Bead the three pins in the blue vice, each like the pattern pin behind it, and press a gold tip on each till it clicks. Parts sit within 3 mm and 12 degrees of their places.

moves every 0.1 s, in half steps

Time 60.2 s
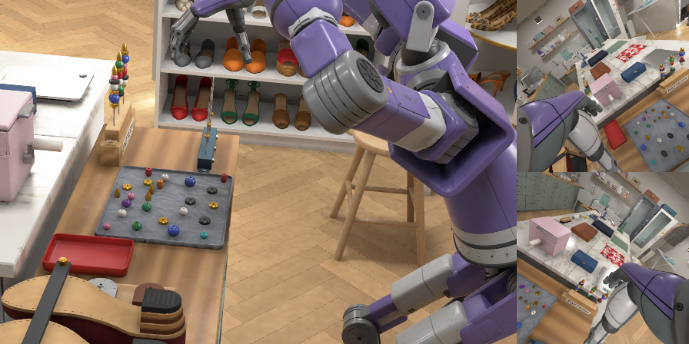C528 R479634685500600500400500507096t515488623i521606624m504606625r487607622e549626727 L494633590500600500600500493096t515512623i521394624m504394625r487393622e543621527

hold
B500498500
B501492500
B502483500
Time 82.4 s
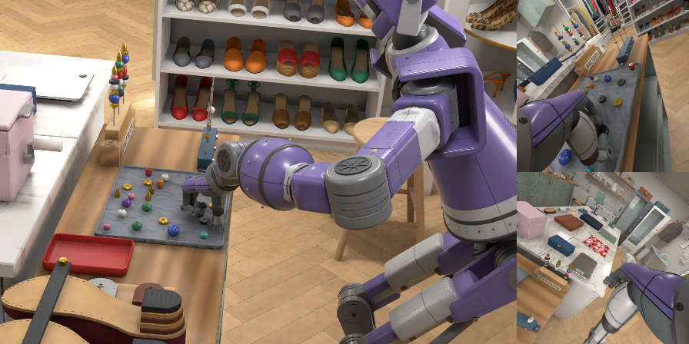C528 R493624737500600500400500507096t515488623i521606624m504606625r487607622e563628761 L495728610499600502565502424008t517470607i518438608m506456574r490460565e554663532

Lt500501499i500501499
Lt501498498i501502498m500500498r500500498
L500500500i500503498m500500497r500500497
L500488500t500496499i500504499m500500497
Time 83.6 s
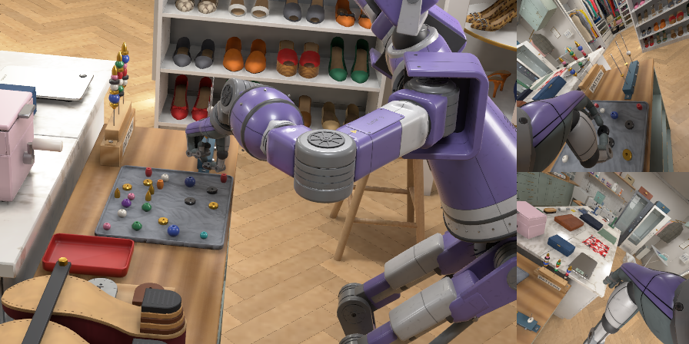C528 R493624737500600500400500507096t515488623i521606624m504606625r487607622e563628761 L494705632499600502566502425008t518470607i518438608m506456565r490459558e539657543

L499440595
L499438595e439464575
L499440595501498501500
L499442598
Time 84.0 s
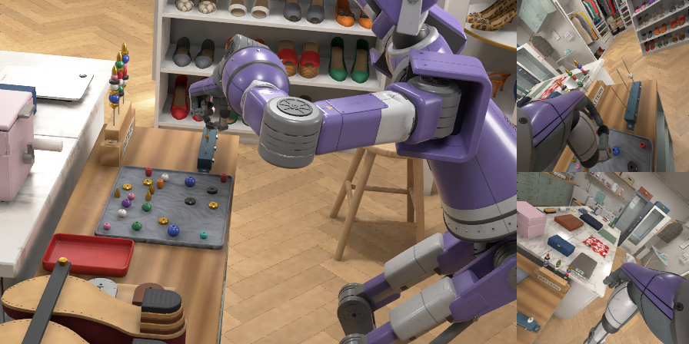C528 R493624737500600500400500507096t515488623i521606624m504606625r487607622e563628761 L494692652499600502567503425008t518470607i518438608m506455565r490458558e526650559

L497446599
L497456605
L497470607e467474603
L499484609e475476610
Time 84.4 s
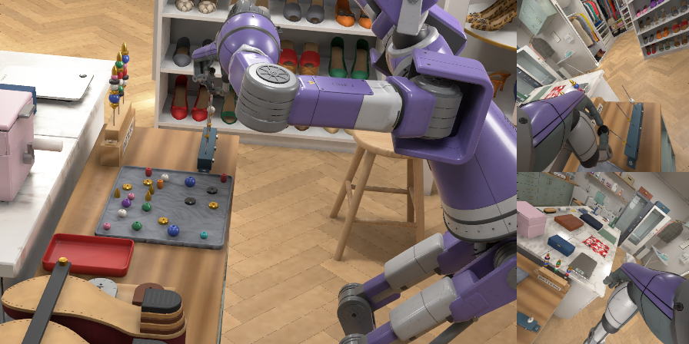C528 R493624737500600500400500507096t515488623i521606624m504606625r487607622e563628761 L493683674498600502567503426008t518470607i518438608m506455565r490458558e517644580

L497494610500498503500e483486607
L499498606e490492606
L499502600e497494599
L499510581
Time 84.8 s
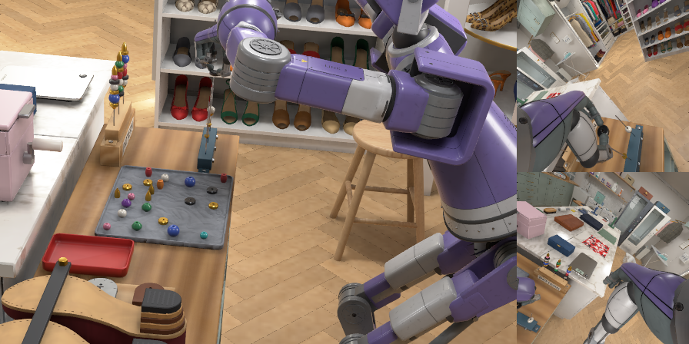C528 R493624737500600500400500507096t515488623i521606624m504606625r487607622e563628761 L493682696498600501568503426008t518470607i518438608m506455565r490458558e515642602

L497512559
L496516535
L499518516
L499512504
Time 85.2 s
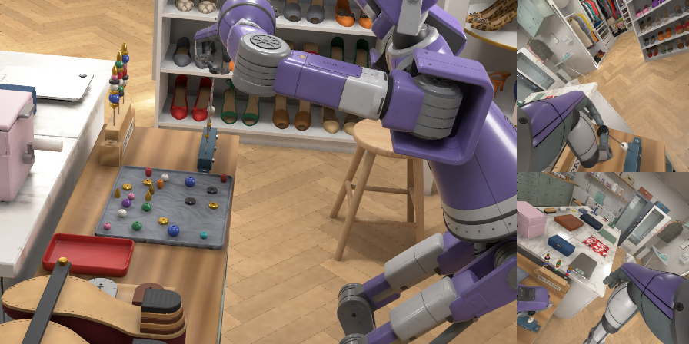C528 R493624737500600500400500507096t515488623i521606624m504606625r487607622e563628761 L493685705497600502568503426008t518470607i518438608m506455565r490458558e515644611

L500506500
hold
hold
hold
L500502500
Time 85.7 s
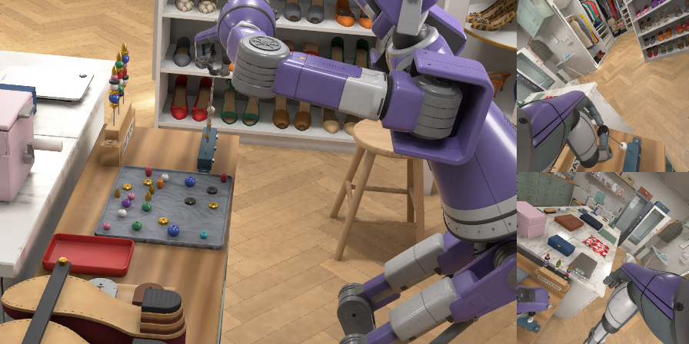C528 R493624737500600500400500507096t515488623i521606624m504606625r487607622e563628761 L493686705497600502567503426008t518470607i518438608m506455565r490458558e515644611

L500504500
L500504500
L500506500
L500508500
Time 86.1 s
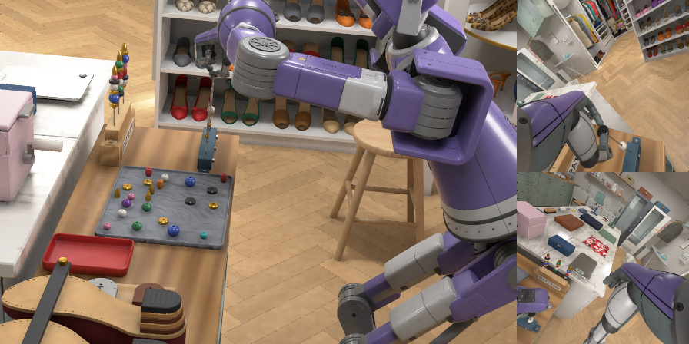C528 R493624737500600500400500507096t515488623i521606624m504606625r487607622e563628761 L493687705497600502567503426008t518470607i518438608m506455565r490458558e515645611

L500508500
L500506500
L500506500
L500508500
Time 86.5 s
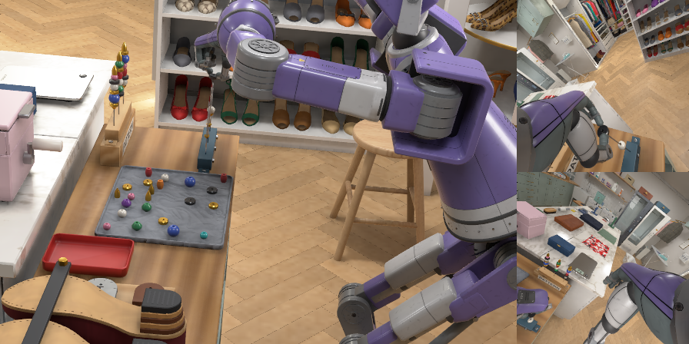C528 R493624737500600500400500507096t515488623i521606624m504606625r487607622e563628761 L493689705497600502567503426008t518470607i518438608m506455565r490458558e515646611

L500510500
L500510500
L500510500
L500510500
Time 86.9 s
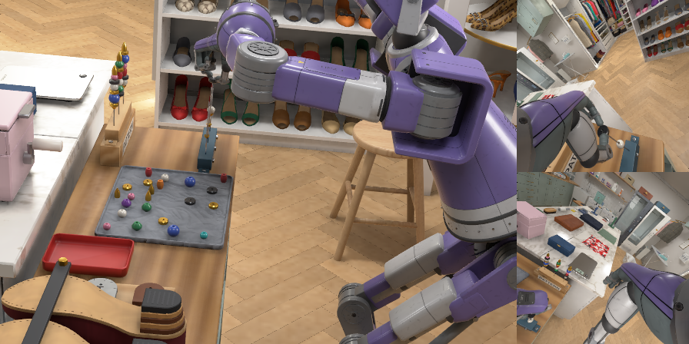C528 R493624737500600500400500507096t515488623i521606624m504606625r487607622e563628761 L493691705497600502567503426008t518470607i518438608m506455565r490458558e515647611

L500512500
L500512500
L500510500
L500510500
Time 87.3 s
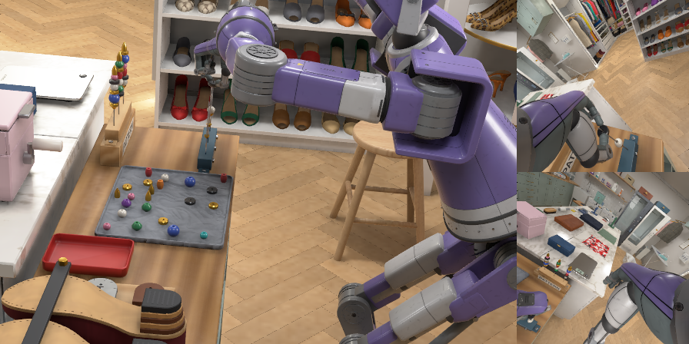C528 R493624737500600500400500507096t515488623i521606624m504606625r487607622e563628761 L492693705497600502567503426008t518470607i518438608m506455565r490458558e515648611

L500510500
L500512500
L500510500
L500512500
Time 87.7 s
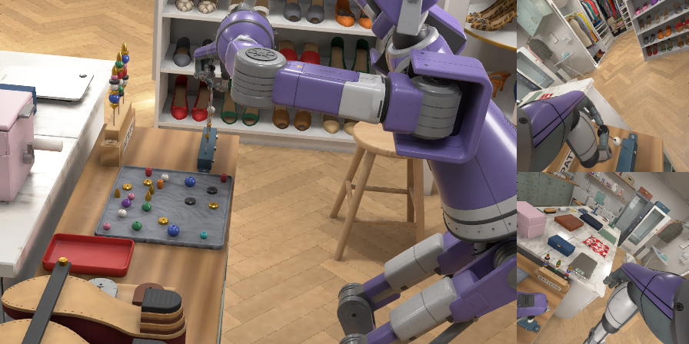C528 R493624737500600500400500507096t515488623i521606624m504606625r487607622e563628761 L492695705497600502567504426008t518470607i518438608m506455565r490458558e515650610

L500512500
L500512500
L500510500
L500510500
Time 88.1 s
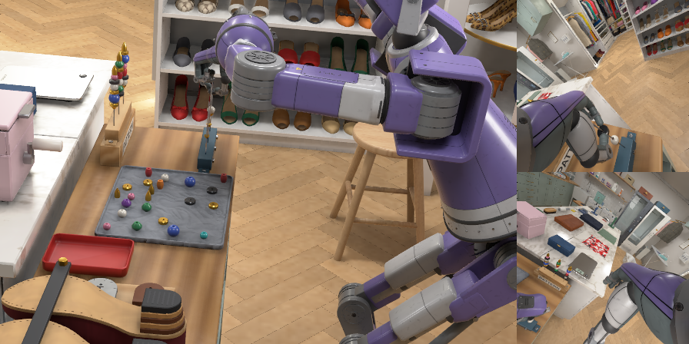C528 R493624737500600500400500507096t515488623i521606624m504606625r487607622e563628761 L492698705497600502567503426008t518470607i518438608m506455565r490458558e515651610

L500510500
L500510500e500498500
L503510500
L501508501
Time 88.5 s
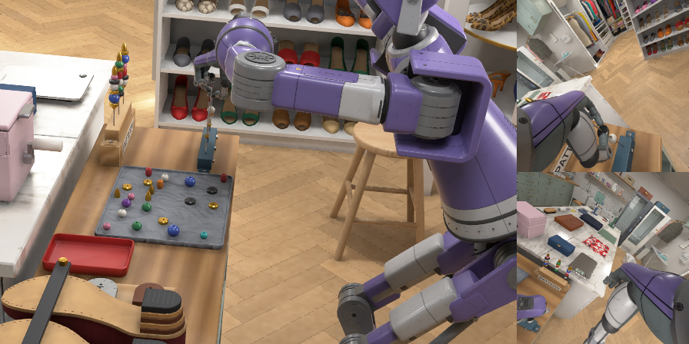C528 R493624737500600500400500507096t515488623i521606624m504606625r487607622e563628761 L493700705497600502568503426008t517470607i518438608m506455565r490458558e515651610

L500504500
hold
hold
L500496500t500498499i501502499
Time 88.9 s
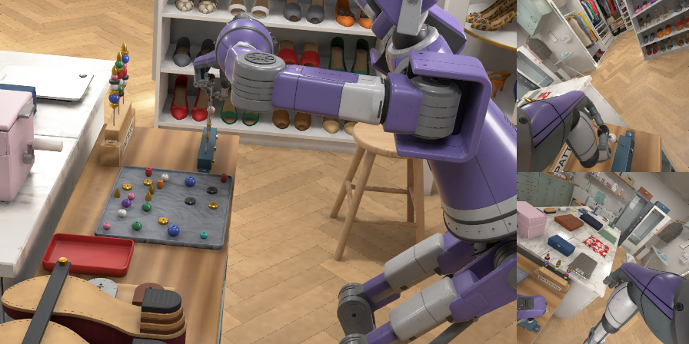C528 R493624737500600500400500507096t515488623i521606624m504606625r487607622e563628761 L493700705497600502567503426008t517470607i518438608m506455565r490458558e515652610

L500492500t500501500i500501500
L500474500i500499500
L497456497t500502500i499498500
L480440486t500504500i499495500m500500502r500501502
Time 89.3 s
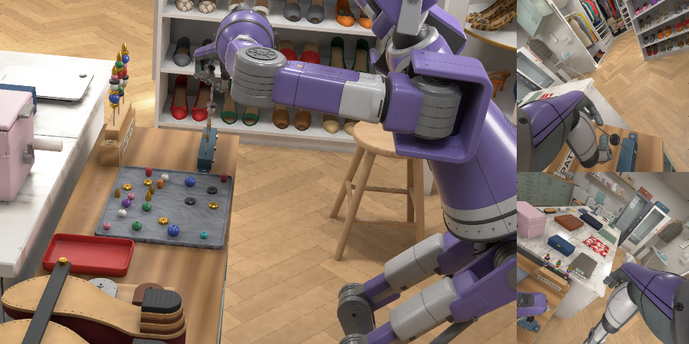C528 R493624737500600500400500507096t515488623i521606624m504606625r487607622e563628761 L492694705497600502567503426010t517471607i518437608m506455565r490458558e515649610

L463434472499502499500i499494500m500501505r500501505
L441452455500506497500m500501507r500501506
L422478439501508499500r500501505e497496452
L421506429500508500500i500500499m500500504r500500503
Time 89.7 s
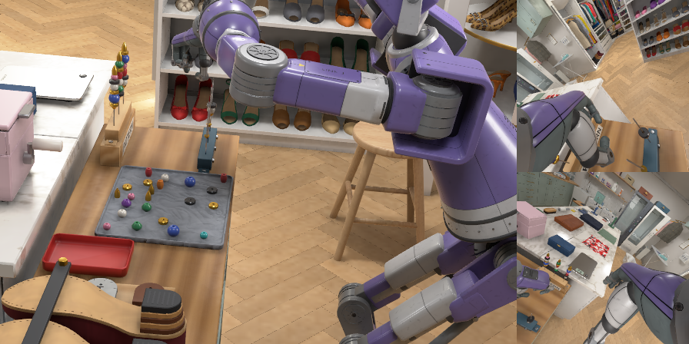C528 R493624737500600500400500507096t515488623i521606624m504606625r487607622e563628761 L479685694498600502564503423015t517474607i517431608m506457572r490460564e515646603

L432524426500508500500r500500502
L449544424500508500500
L460560418500510500500m500500501
L472566421500510500500
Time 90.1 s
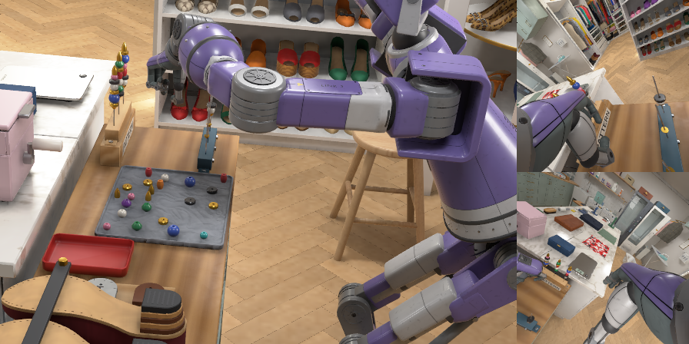C528 R493624737500600500400500507096t515488623i521606624m504606625r487607622e563628761 L468695678498600502559503419015t517475607i517432607m506457574r490460566e515653591

L477572421499508499500e510538442
L482572425499508499500t500500499e514532443
L480570426500508500500
L483568432500508500500
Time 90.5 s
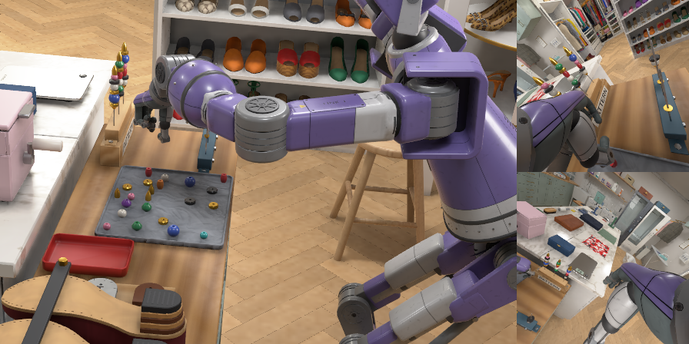C528 R493624737500600500400500507096t515488623i521606624m504606625r487607622e563628761 L464711662499600502554502416015t517474606i517432607m506457574r490460566e517661579

L486562443500506500500
L490552462
L493540479500502500500
L497528489
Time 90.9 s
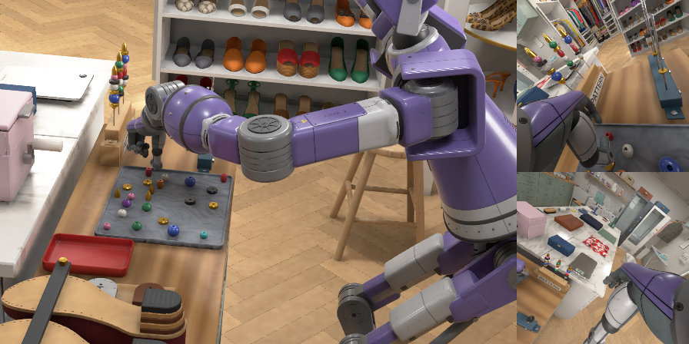C528 R493624737500600500400500507096t515488623i521606624m504606625r487607622e563628761 L462721654499600502552502414015t517475606i517432607m506457574r490460566e520667574

L500516497
hold
hold
hold
L499506501t500497500i500501500
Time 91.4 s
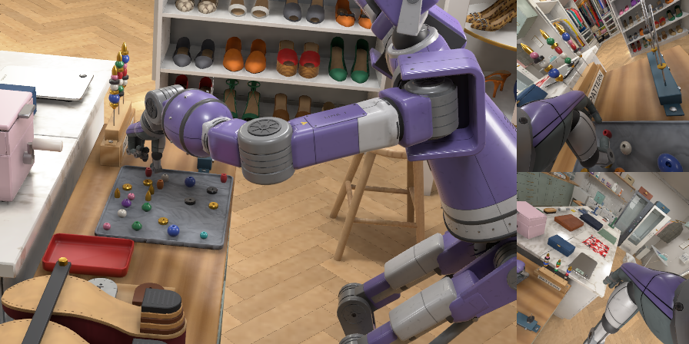C528 R493624737500600500400500507096t515488623i521606624m504606625r487607622e563628761 L462722654499600502552502414015t517475606i517432607m506457574r490460566e520669574

L499514501t500498500i501502500m500500499
L499518501i500502500m499500500
L500516500i500501500m499500500
L500514500t500497499i500503499m500500498r500500498
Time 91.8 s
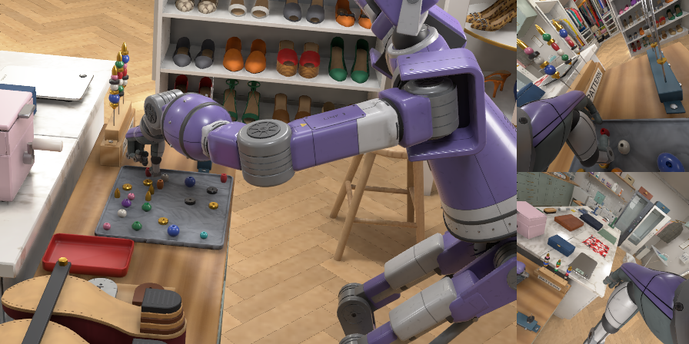C528 R493624737500600500400500507096t515488623i521606624m504606625r487607622e563628761 L462725655499600502552502414012t517472606i517434607m506457574r490460566e520670575

L500512500t500501500i500500501m500500501r500500501
Lt500499500i500502500m501500500r501500500
Li500501501m500500502r500500501
Li500502499m500499500
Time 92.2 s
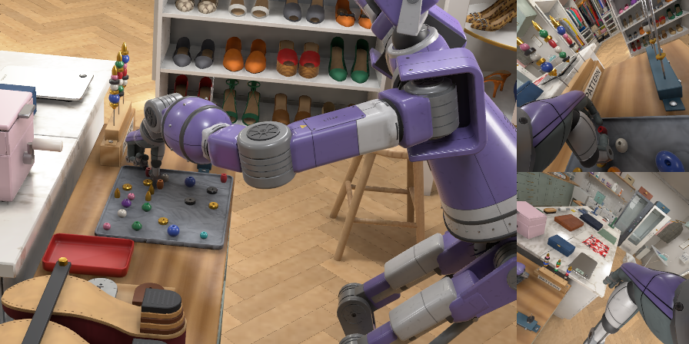C528 R493624737500600500400500507096t515488623i521606624m504606625r487607622e563628761 L462727655499600502552502414010t517471606i518436607m506456574r490460566e520671575

Li500501500m500500501
Lt500498500i500503500
Lt500496500i500505500
Li501505500
Lt500497500i501505500
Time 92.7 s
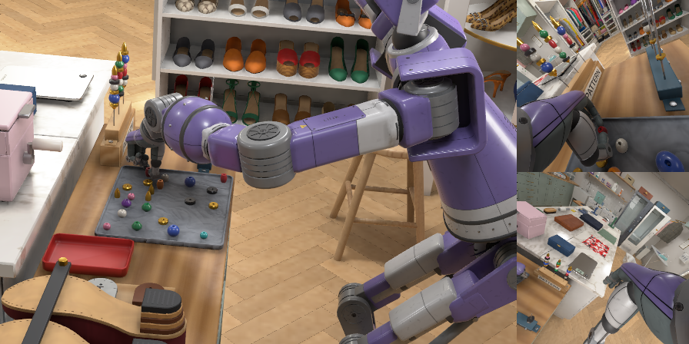C528 R493624737500600500400500507096t515488623i521606624m504606625r487607622e563628761 L462727655499600502552502414004t517467606i518440608m506457574r490460566e520671575

Lt500498500i501505500
Lt500502500i500501500
Lt500499499i500502498m500500498r500500499
Lt501497498m500500497r500500497
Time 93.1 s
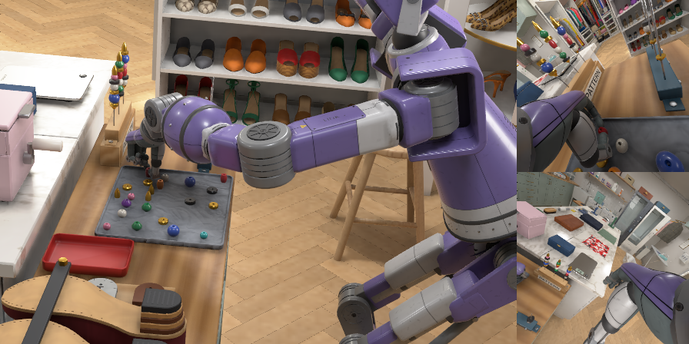C528 R493624737500600500400500507096t515488623i521606624m504606625r487607622e563628761 L462727655499600502552502414003t517468606i519442608m506457573r490460565e520671575

L500498500t501496498i501503498m500500497
L500488500i501504499m500500497r500500497
L501474501t500497499m500500497r500500497
L508454511500498500500t499499500i500504499m500500497e496470496
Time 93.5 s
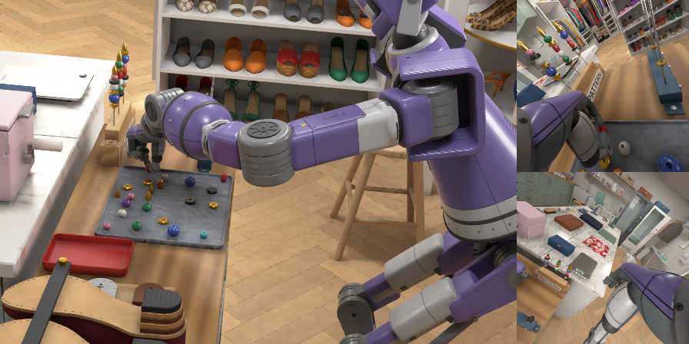C528 R493624737500600500400500507096t515488623i521606624m504606625r487607622e563628761 L462723655499600502552502414002t518467606i519442608m506457569r490459561e520670575

L516440524i500503498m500500497r500499498
L525434542500496500500m500499498
L534438557500494500500
L538440564500492500500
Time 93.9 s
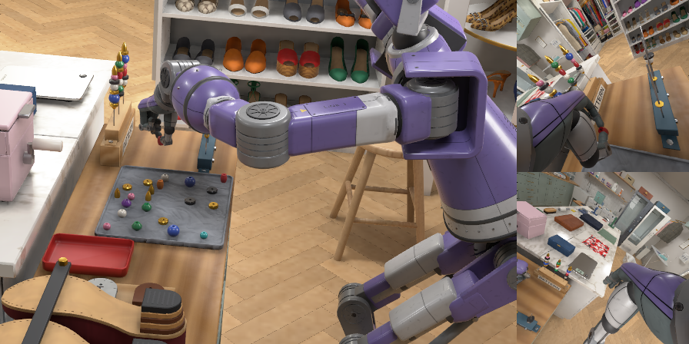C528 R493624737500600500400500507096t515488623i521606624m504606625r487607622e563628761 L468710664499600502555502416003t517467607i518442608m506456567r490459560e518662577

L540444565500492500500
L541446566500492500500t501498498
L540446568500492500500t501497498i501504499e489462545
L540446568500492500500m500500499r500500499e490458549
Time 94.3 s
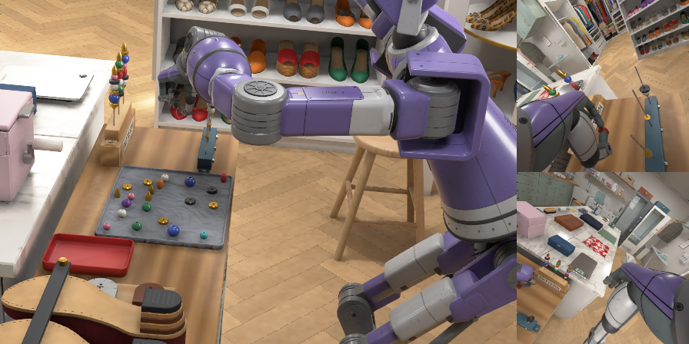C528 R493624737500600500400500507096t515488623i521606624m504606625r487607622e563628761 L477698679498600502560503420003t518467606i519442608m506456567r490459560e516656585

L541444566500492500500
L540446565500492500500t499498499i500503498
L540444568500492500500m500500501r500500501
L541450566500492500500i500503499
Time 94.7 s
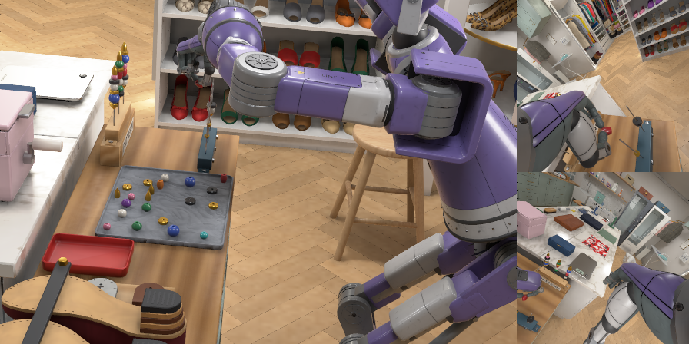C528 R493624737500600500400500507096t515488623i521606624m504606625r487607622e563628761 L485686693498600502565502424001t517466606i519443608m506456567r490459559e514648598

L542456568500492500500t501498499
L537476559m500500501r500500501
L528498548500498500500e506486545
L517514528501498501500
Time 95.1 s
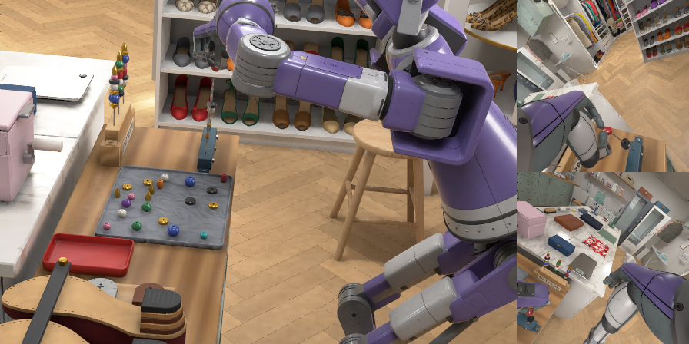C528 R493624737500600500400500507096t515488623i521606624m504606625r487607622e563628761 L492682705498600502567502426001t518466606i518443608m507456567r490459560e515643610

L507518513
L501514501
L499508499
L499504499
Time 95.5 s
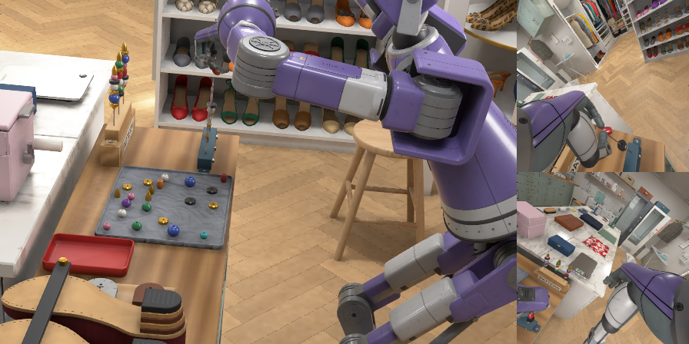C528 R493624737500600500400500507096t515488623i521606624m504606625r487607622e563628761 L493685705498600502568503426001t518466606i518443608m507456568r490459560e515644611

hold
hold
hold
L500492500
L500484494
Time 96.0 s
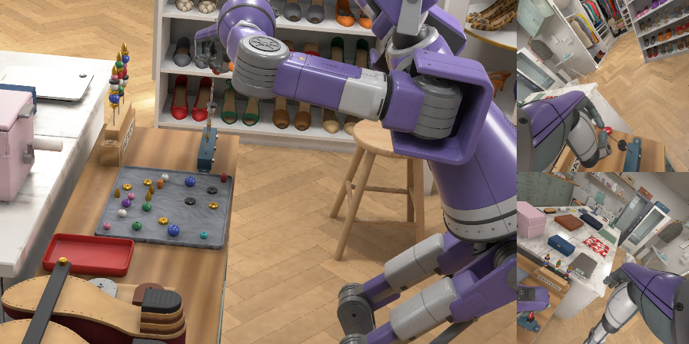C528 R493624737500600500400500507096t515488623i521606624m504606625r487607622e563628761 L493684705498600502568503426001t518466606i518443608m507456568r490459560e515644611

L496482479497500503500
L493486459494500506500
L490490439492500508500
L486494424489502511500
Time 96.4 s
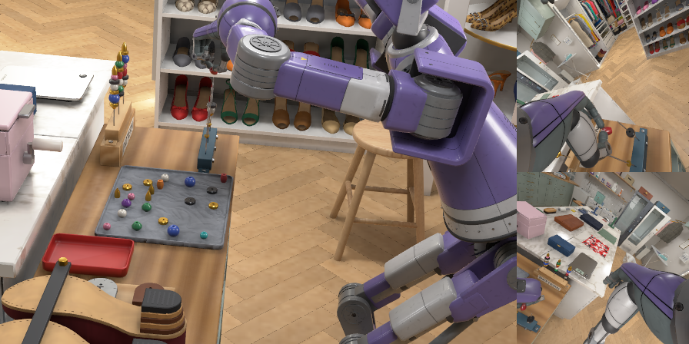C528 R493624737500600500400500507096t515488623i521606624m504606625r487607622e563628761 L491681695493600498567503426001t518466606i518443608m507456568r490459560e515642604

L484498408486502514500e503486426
L483502398484502518500e507482422
L483510395482502521500e511486421
L483520395480502523500e514494424
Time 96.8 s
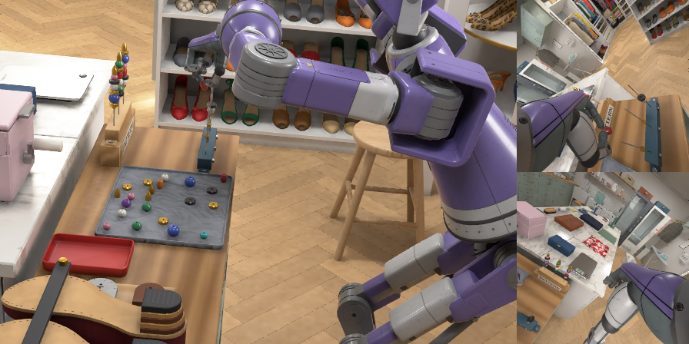C528 R493624737500600500400500507096t515488623i521606624m504606625r487607622e563628761 L487683673478597486565504425001t518466606i518443608m507456568r490459560e516639588

L484534400480502523500t500497499i501504498r500500499
L484544405480502523500t500496499i501505498m500500499
L486558407477502523500t500497499r500500498
L487564411477502523500t500497499i501503498r500500499e518526442
